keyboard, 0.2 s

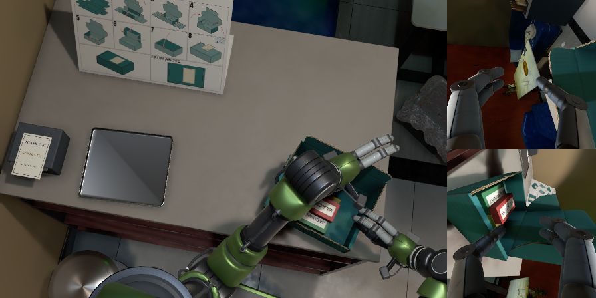R 337 1243 200, -73 28 62, -22 -96 18, 56, tips 0 -36 145, 12 38 146, -12 38 147. L 331 1029 310, 85 30 43, -27 95 -14, 53, tips 0 33 145, 12 -37 147, -12 -37 147. Base. Camera 1365, 0 96 29, 100 0 0

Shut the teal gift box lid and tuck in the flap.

R> z6 thumb 0 -2 0 L> a10 f8 s18 z7 thumb 0 1 0
